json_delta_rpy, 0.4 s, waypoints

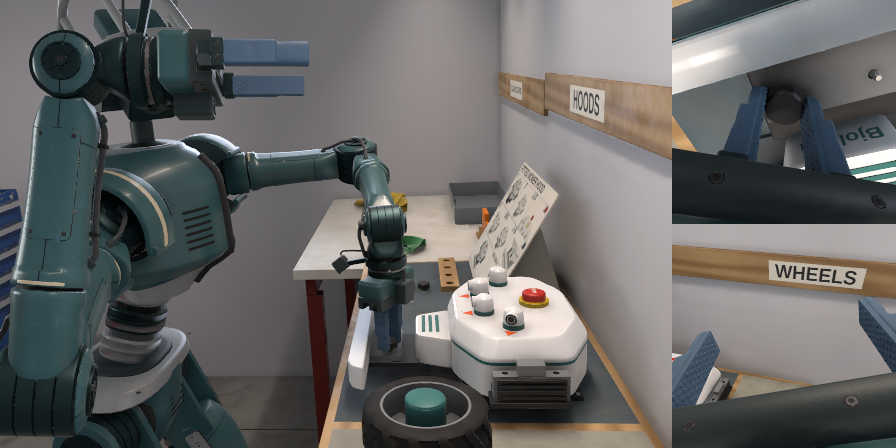R 374 -399 545, 97 22 -7, 23 -94 25, 110. L 423 11 77, -1 0 -100, 48 88 0, 28. Base. Camera 499 -1030 550, -14 96 -24, 99 13 -7

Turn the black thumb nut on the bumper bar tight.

{"right": {"position": {"x": -0.2, "y": 0.2, "z": 0.2}}, "left": {"position": {"x": -0.2, "y": 0.4, "z": -0.6}, "rotation": {"roll": -0.7, "pitch": 0.2, "yaw": -33.5}, "grip": 0.00}, "base": {"forward": -0.3, "left": 0.4, "turn_left": 0.0}}
